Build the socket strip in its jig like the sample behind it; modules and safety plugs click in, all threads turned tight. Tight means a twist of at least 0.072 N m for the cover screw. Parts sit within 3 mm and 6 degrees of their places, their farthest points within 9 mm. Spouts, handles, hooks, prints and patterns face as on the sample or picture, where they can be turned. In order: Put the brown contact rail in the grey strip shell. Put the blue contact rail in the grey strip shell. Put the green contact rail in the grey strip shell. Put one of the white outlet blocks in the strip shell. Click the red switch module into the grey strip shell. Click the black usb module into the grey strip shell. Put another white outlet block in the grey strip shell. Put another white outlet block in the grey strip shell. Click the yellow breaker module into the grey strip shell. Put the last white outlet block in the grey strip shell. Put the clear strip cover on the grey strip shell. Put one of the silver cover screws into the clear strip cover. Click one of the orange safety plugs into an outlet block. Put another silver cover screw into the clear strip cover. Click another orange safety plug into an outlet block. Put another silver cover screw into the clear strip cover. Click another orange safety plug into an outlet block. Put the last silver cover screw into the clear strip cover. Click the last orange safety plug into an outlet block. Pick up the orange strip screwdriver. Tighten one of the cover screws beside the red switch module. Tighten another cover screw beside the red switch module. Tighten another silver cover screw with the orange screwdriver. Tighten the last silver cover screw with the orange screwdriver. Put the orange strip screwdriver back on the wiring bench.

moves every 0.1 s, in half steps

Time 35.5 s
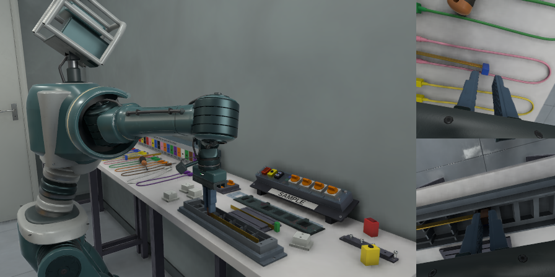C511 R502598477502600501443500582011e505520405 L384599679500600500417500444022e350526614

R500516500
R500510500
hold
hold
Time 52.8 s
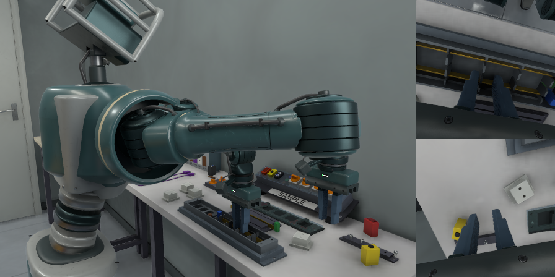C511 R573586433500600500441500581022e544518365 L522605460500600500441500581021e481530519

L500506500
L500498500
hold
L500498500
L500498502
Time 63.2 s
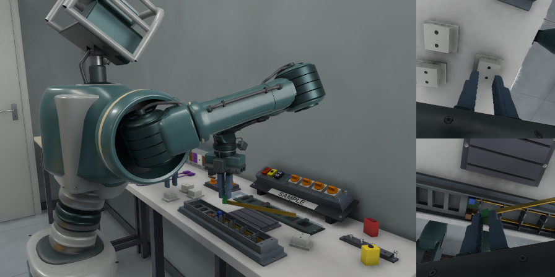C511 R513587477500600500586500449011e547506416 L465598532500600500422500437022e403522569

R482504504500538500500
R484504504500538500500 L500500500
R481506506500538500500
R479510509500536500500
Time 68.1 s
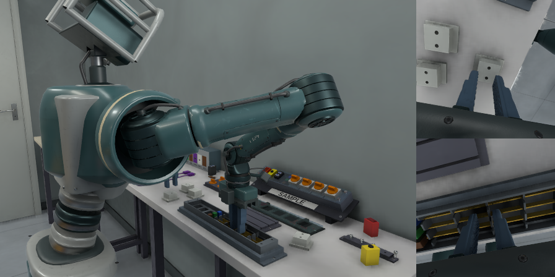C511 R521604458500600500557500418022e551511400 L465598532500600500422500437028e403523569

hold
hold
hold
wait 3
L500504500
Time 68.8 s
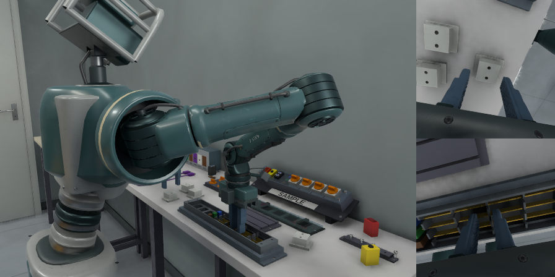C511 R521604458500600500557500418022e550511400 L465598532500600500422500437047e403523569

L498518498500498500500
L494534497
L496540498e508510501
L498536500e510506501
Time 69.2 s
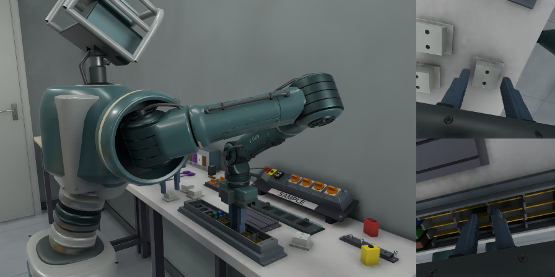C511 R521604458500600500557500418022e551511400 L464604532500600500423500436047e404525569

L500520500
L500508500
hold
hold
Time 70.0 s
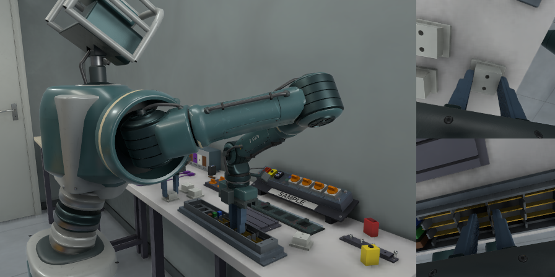C511 R521604458500600500557500418022e551511400 L464607532500600500423500436035e405525569

hold
hold
R500484500
R502468500
R512452501500494502500
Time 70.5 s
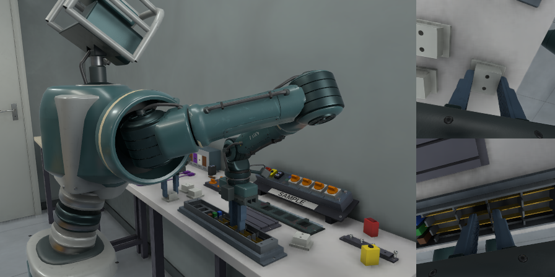C511 R521600458500600500557500418022e550509399 L464607532500600500423500436035e405525569

R526446501498488502500
R538458501496476502500
R544478501497466504500
R544492501497462504500
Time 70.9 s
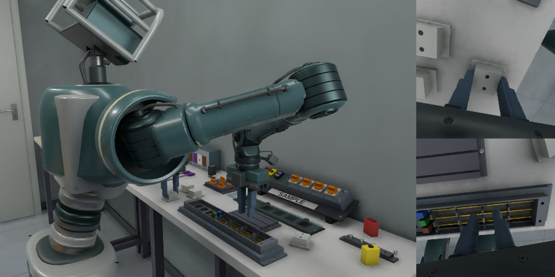C511 R528592458498600498570500428022e549507394 L464607532500600500423500436035e405525569

R542498499495462505500
R538500499495460505500
R538500499495460505500e501500506 L500498500
R538500497494460503500 L502482498
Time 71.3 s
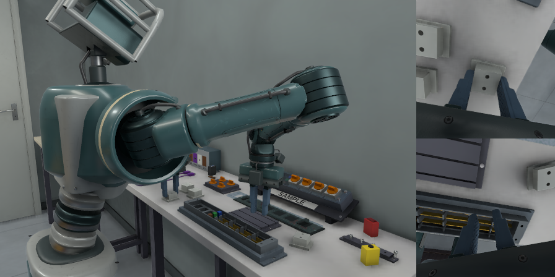C511 R537592458496600493587501451022e550508393 L464607532500600500423500436035e405525569

R540500499494460501500 L503460494
R540502499494462501500 L510434485
R540500499492462501500 L520418469500502500500
R540500499492460501500 L538428447
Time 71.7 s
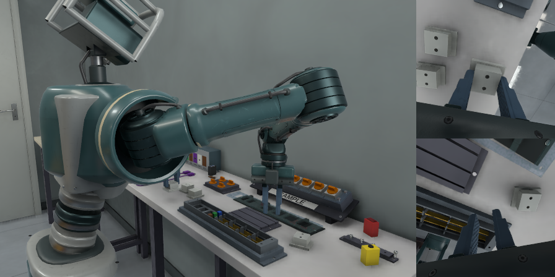C511 R545592458497599487597500477022e550509395 L467594528500600500423500436035e407520569

R540500499494460501500 L552450427500504502500e599462488
R542502499494460501500 L562474416e622470477
R542500499494462501500 L568490409500502500500e627482467
R542500499492462499500 L567500407500502498500e622490457
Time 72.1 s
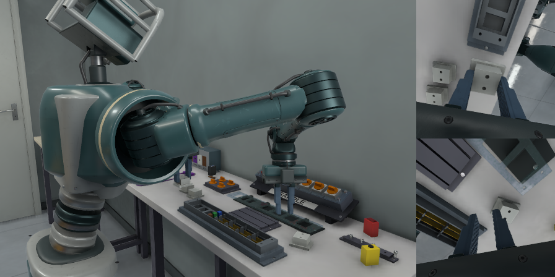C511 R554592458501598482600500506022e550510398 L480587512499600500422500438035e430514565

R542500499494460499500 L567502407500504498500
R540500499494460499500 L569500407
R540500499494462497500 L569500407498504500500
R542500501494462497500 L568500409
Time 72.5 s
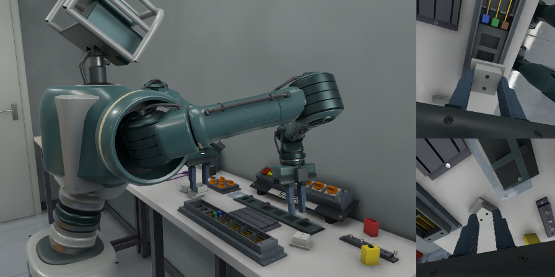C511 R562592458508597479594500534022e550511400 L495587492499600500420500440035e454514553

R542500501494460497500 L566502409
R542500501494460497500 L562512414500502498500
R542500501494460497500e499496508 L557522425500504498500
R542500501495462495500e499494506 L538532451
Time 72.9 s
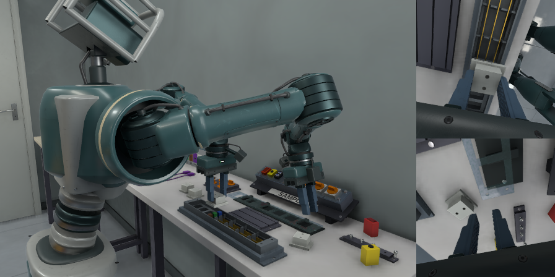C511 R571592458516596477580501559022e550511402 L508590475500600500419500441035e471517537

R543498503495462495500 L519534478
R543500503495462495500 L507522495
R543500503495460495500 L502508500
R542500501495460495500
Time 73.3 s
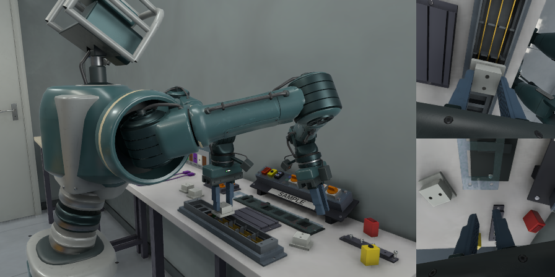C511 R581592458526595480560500580022e550511402 L511594472500600500419500442035e473520533

R543500503497462494500
R541500505497462494500
R541500505497460494500
R543498505497460492500e502512482 L500500500
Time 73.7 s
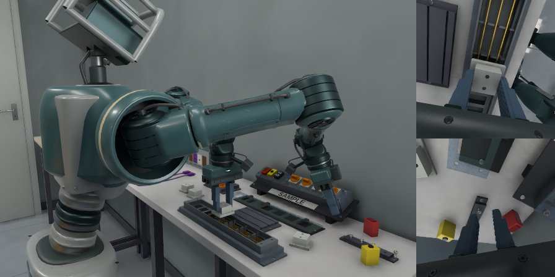C511 R589592459534593487535500594022e551512400 L511594472500600500419500442035e473520534

R543500503499462492500e503518477
R541500505499462494500e502514480
R541500505499460494500
R541498505499460492500
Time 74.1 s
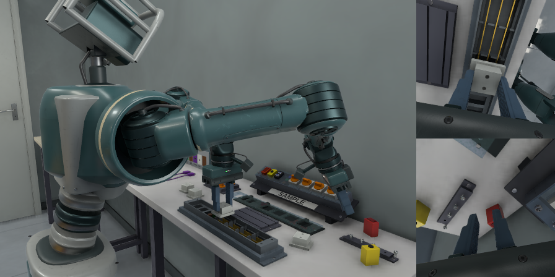C511 R598592460541591497507500600022e551515396 L511595472500600500419500442035e473520533

R541500505501462492500
R547500506501464494500
R553500506501466494500
R551500504502476496500
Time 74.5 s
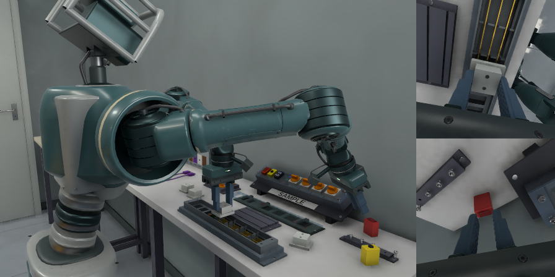C511 R608592461545589509480500598022e551517394 L511594472500600500419500442035e473520534

R543500503502486498500
R525500503
hold
hold
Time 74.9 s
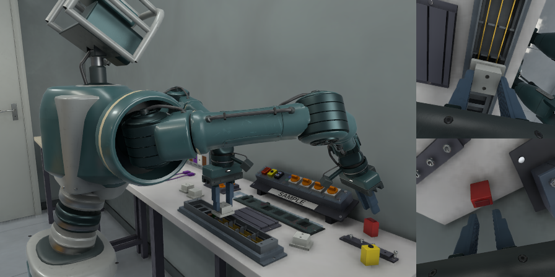C511 R614592462545588512474500597022e552519395 L511594472500600500419500442035e473520534

hold
L502512500
L502522498502500502500
L502524498
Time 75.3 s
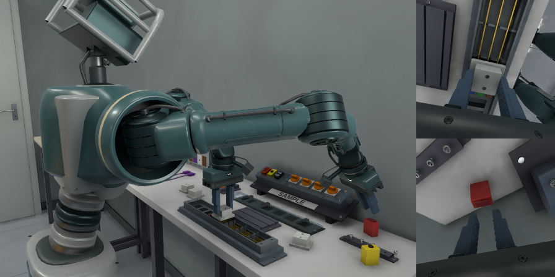C511 R614592462545588512474500597022e552519395 L511597471499600501419500442035e474521533

L500520500e503506496
L500518502e502502498
R500500500 L500516500
hold
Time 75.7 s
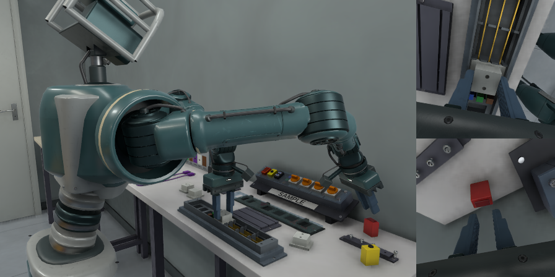C511 R614592462545588512475500597022e552519395 L511601471499600501419500442035e474523532

hold
R500500500500500500524 L500502500
hold
hold
hold
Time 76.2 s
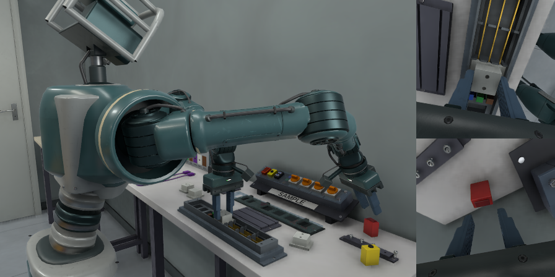C511 R614592462545588512475500597040e552519395 L511601471499600501419500442035e474523532

hold
hold
R500502500
R502510498500502500500
R503522496
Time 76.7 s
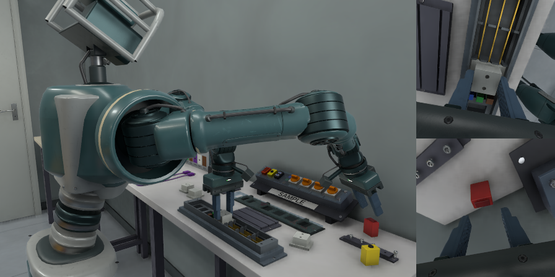C511 R614592462545588512475500597046e552519395 L511601471500600501419500442035e474523532

R504534498498502500500
R502538498
R500534500500502500500
R500524498
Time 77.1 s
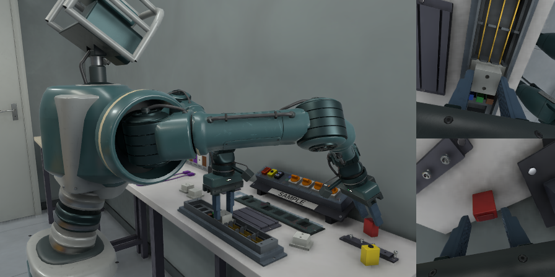C511 R614600461545588511476500597046e552522397 L511601471500600501419500442035e474523532

R500512500
hold
hold
R500500500500500500460 L500502500500500500510
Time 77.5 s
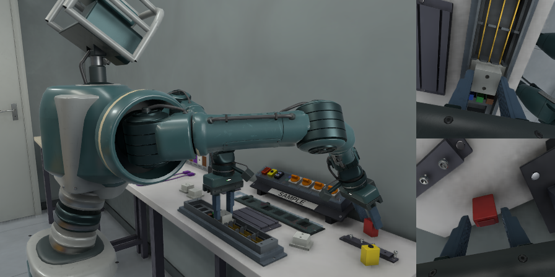C511 R614601461546588511476500597045e552523397 L511601471499600501419500442035e474523532

R500500500500500500460 L500502500500500500507
R500500500500500500460
hold
hold
hold
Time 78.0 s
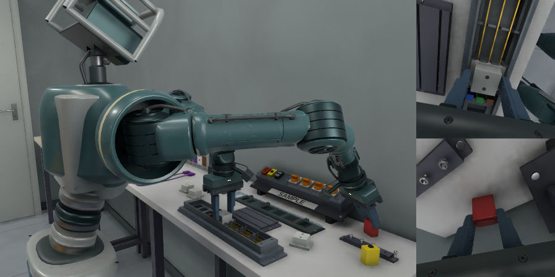C511 R614601461546588511476500597033e552523397 L511601471499600501419500442042e474523532

L500484500
L500468502
L498452514
R500498500 L496448533500504500500
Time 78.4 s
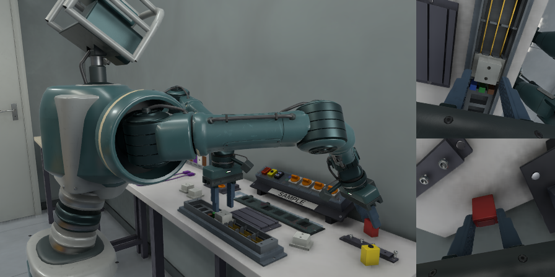C511 R614601461546588511476500597033e552523397 L511594473500600501418500442042e473520533

R498482500 L496460567504512502500
R494462503 L495478595507522505500
R485436506500504500500 L493492610509530507500
R469422510500510500500 L491498612511534507500
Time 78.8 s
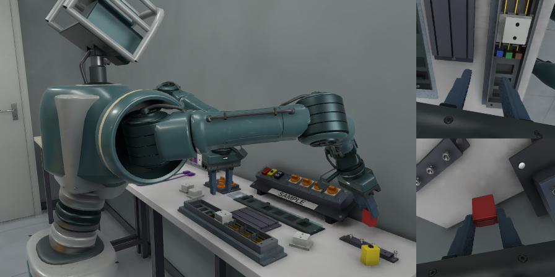C511 R612591462546588510478500598033e552519395 L509590493497600506410500457042e465516544

R446426517500518500500 L492498614513536505500
R424444523500524500500e493456511 L494498614513536505500
R407468531498528500500e493460527 L496500613512536503500
R399490534498530500500 L496500613514536502500
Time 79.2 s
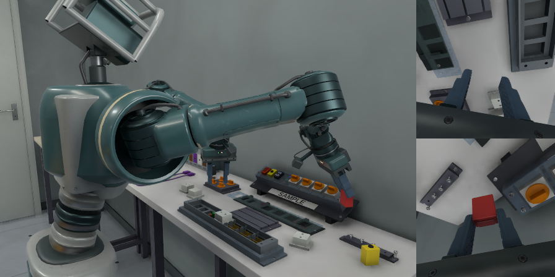C511 R595581467547588502496500600033e550510396 L507589517497599516402500482042e454515553

R397500535500532500500 L496498613514536502500
R397500533500532500500 L496498613514536500500e447488531
R397500533500532502500 L496498613514536498500
R395502533500532502500 L495498611514536498500
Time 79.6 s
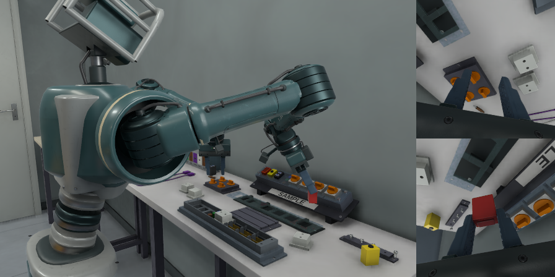C511 R574581474546588491519500598033e549507407 L505589541503597525400500509042e442513560

R395502533500532500500 L497498611512536499500
R395502535500530500500e483490573 L500498613512538499500
R397500535500530500500 L498500613514538496500
R395500535500532500500 L497498611513536494500
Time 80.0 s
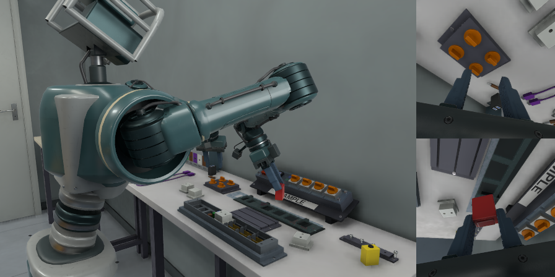C511 R551581481543588481540500591033e545505422 L504589565512594532406500535042e430514565

R395500535500532500500 L497498611513536494500
R395500535500532502500 L499498611511536495500
R395502535500532502500 L499498611511536493500
R395502535500530500500 L499498609511534493500e459508507
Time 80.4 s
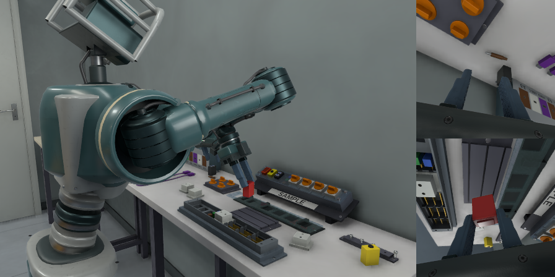C511 R529581488537588471561501580033e539507438 L503589589525590535418500558042e419517568

R395500535502530500500 L498502603509528493500
R395500535502532500500e450510569 L499506593505520495500
R395500535500530500500e444506567 L500518564502512498500
R397504535500528500500 L500524536
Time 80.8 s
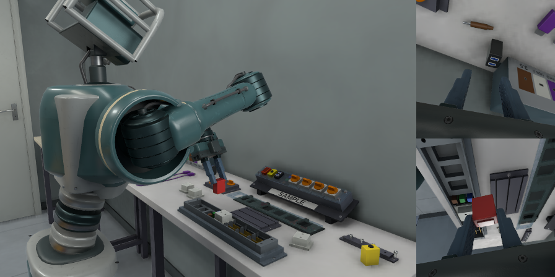C511 R506581495530588464576500564033e528509452 L503592606532589534427500568042e416519569

R405516532500522500500 L500518514
R421530528500514500500
R446536519
R475534509502502502500
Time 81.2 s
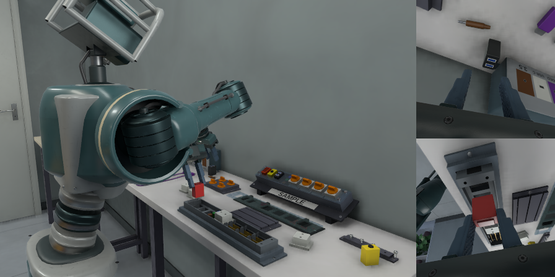C511 R491587500527588461582500557033e517515463 L502593607532589534427500568042e416521569

R492522503
hold
hold
hold
R500512498
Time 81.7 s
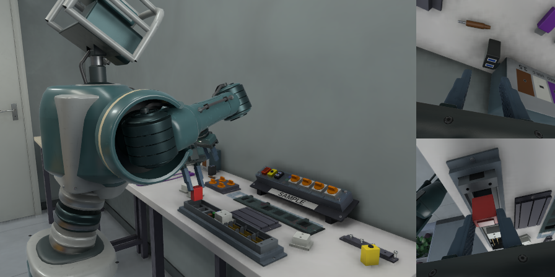C511 R491589500526588462582500557033e517516463 L502593607532588534427500568042e416521569

R500526496500500498500
R500534496
R500532498
R500528500
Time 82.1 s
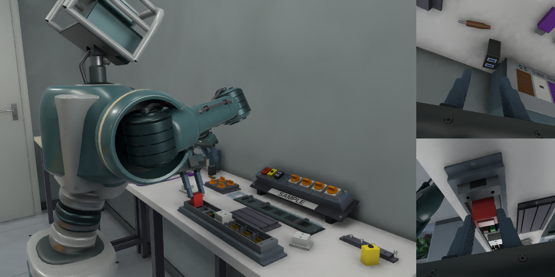C511 R491595500527588461582500557033e516519464 L502593607532589534427500568042e416521569

R500522500
R500522500
R500526500
R500532500
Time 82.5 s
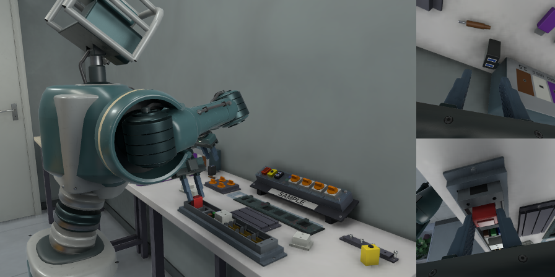C511 R491598500528588461582499557033e515521465 L502593606532588534427500568042e416521569

R502536500
R502530500
R500528498
R500516498 L502502502500500500500
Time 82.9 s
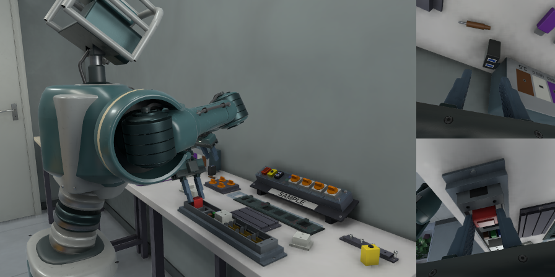C511 R491599500528587460582499557033e515522465 L502593606532588534427500568042e416521569

R500504498
R500502498 L500500502
hold
hold
